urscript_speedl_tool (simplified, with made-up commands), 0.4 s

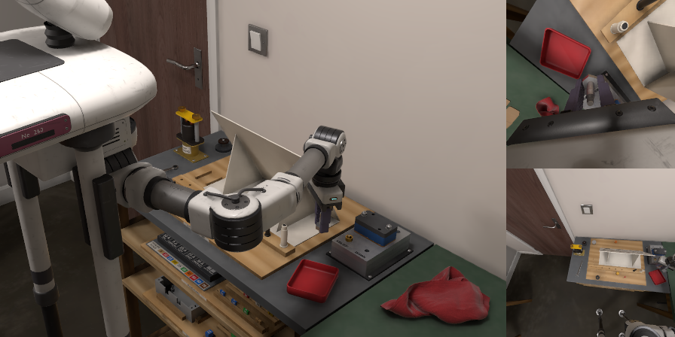R 171 886 1278, -1 100 0, -25 -1 97, 25. Base. Camera 1018, 0 50 87, 100 0 0

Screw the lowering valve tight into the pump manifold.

speedl(in_tool([-0.202, -0.068, 0.044, 0.00, 0.00, -0.53]), a=5)
rq_move(254)
set_base([0.000, 0.000, 0.000])
